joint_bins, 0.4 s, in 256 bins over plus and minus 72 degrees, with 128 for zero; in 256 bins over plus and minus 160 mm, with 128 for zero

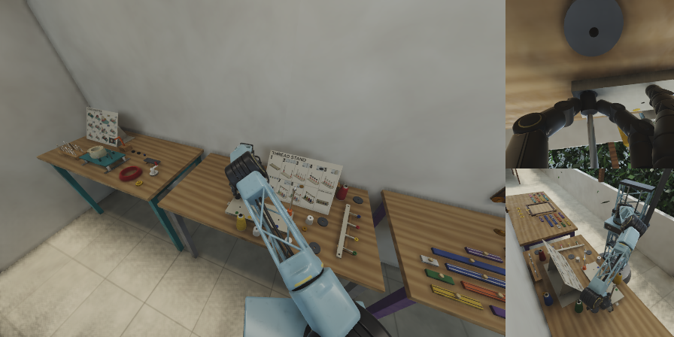R joints -34 70 -35 57 47 97 117, 742 322 28, -57 15 -81, -43 -89 13, 20, tips 0 -24 175, 30 95 176, 0 19 176, -30 98 175. Torso joints 487. Base. Camera 26 206 826, 77 3 -64, 3 -100 0

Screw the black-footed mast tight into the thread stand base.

128 128 128 128 128 128 128 33 128 106 137 128 128 128 128 157 144 128 128 128 128 128 128 128
